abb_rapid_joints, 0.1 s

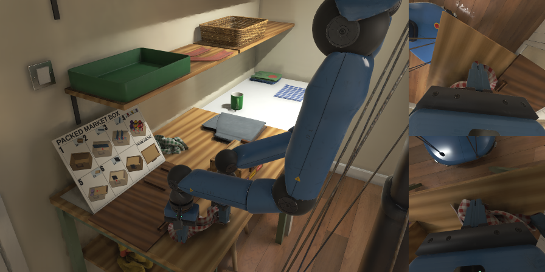R joints -46 9 72 0 -81 48, 358 74 58, 0 0 -100, 4 100 0, 1. L joints -1 0 82 0 -82 -72, 430 213 57, 0 0 -100, 96 29 0, 2. Torso joints 837. Base. Camera 6 806 815, 44 -75 -48, -86 -51 0
T_ROB_R: MoveAbsJ [-46.2,8.8,72.1,0.0,-80.6,48.4], vmax, fine, tool0;
T_ROB_R: g_MoveTo 1.4;
T_ROB_L: MoveAbsJ [-0.6,0.4,82.2,-0.2,-82.5,-72.5], vmax, fine, tool0;
T_ROB_L: g_MoveTo 1.8;
Set_torso [836.7];
Set_base [0.0,0.0,0.0];

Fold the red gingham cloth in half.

T_ROB_R: MoveAbsJ [-45.3,7.1,76.7,0.0,-83.7,39.3], vmax, fine, tool0;
T_ROB_R: g_MoveTo 0.0;
T_ROB_L: MoveAbsJ [-0.6,-1.3,86.6,-0.1,-85.2,-74.1], vmax, fine, tool0;
T_ROB_L: g_MoveTo 0.0;
Set_base [-0.1,0.2,0.0];
